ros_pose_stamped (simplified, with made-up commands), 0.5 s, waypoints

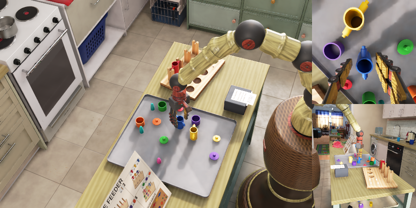R 612 -111 65, 0 0 -100, 81 59 0, 58. Base. Camera 557 1012 1580, 9 -63 -77, -100 -6 -7
pose: {position: {x: 0.6122, y: -0.1106, z: 0.0651}, orientation: {x: -0.453, y: -0.892, z: 0.000, w: 0.000}}
gripper: {position: 0.0578}
base: {forward: 0.0000, left: 0.0000, turn_left: 0.000}

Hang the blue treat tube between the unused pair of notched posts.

pose: {position: {x: 0.6123, y: -0.1106, z: 0.0658}, orientation: {x: -0.453, y: -0.892, z: 0.000, w: 0.000}}
gripper: {position: 0.0318}
base: {forward: -0.0001, left: -0.0002, turn_left: 0.000}
